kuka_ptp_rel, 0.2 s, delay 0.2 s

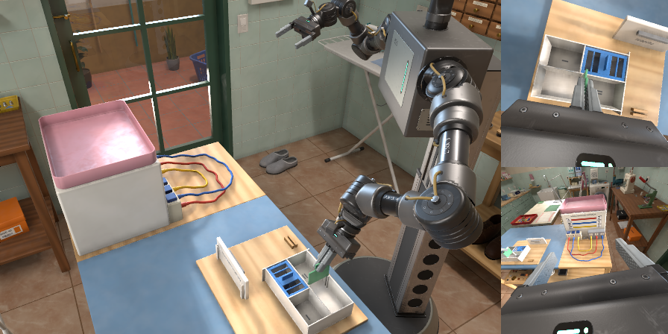R joints 0 59 44 135 -69 5 -94, 451 -387 473, 78 55 -31, 60 -79 10, 110. L joints 49 72 -89 128 -51 -65 -22, 384 453 126, 48 28 -83, 50 -87 0, 3. Torso joints 910. Camera 547 1221 1010, 3 -81 -58, -100 -3 0

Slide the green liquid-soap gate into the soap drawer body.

R: PTP_REL {A1 0.05, A2 0.01, A3 -0.14, A4 -0.11, A5 0.04, A6 -0.03, A7 -0.09}
L: PTP_REL {A1 -3.18, A2 0.39, A3 -1.16, A4 -0.40, A5 12.85, A6 -2.69, A7 -10.36}
L: GRIP(0.0)
